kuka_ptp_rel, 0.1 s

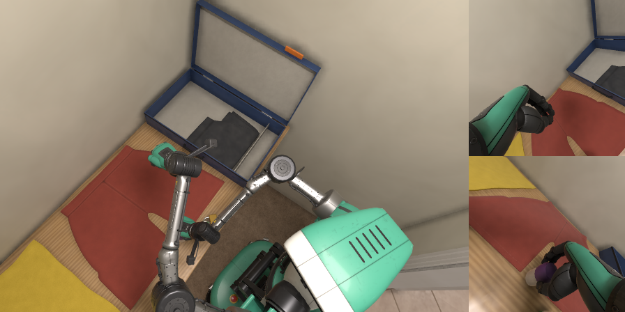R joints 104 0 -107 92 56 -64 85, 460 174 80, 1 0 -100, 93 36 0, 33, tips 15 21 124, 24 69 125, 6 70 125, -10 40 58, -21 40 53. L joints 124 28 -84 76 82 -86 45, 598 85 415, 1 -1 -100, -100 7 -1, 0, tips 15 -42 124, 23 -51 125, 6 -50 125, -10 -41 60, -21 -41 54. Torso joints 234. Base. Camera 274 291 1265, 21 -40 -89, -71 -69 14

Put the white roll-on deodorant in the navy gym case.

R: PTP_REL {A1 0.37, A2 0.28, A3 0.49, A4 0.28, A5 0.46, A6 -0.36, A7 -0.38}
R: GRIP(18.9)
R: SET_thumb({thumb_x -0.1, thumb_y 2.5, thumb_z -1.1})
R: SET_index({index_x -0.2, index_y -1.5, index_z -0.6})
R: SET_ring({ring_x 0.1, ring_y 0.8, ring_z -1.0})
L: GRIP(0.5)
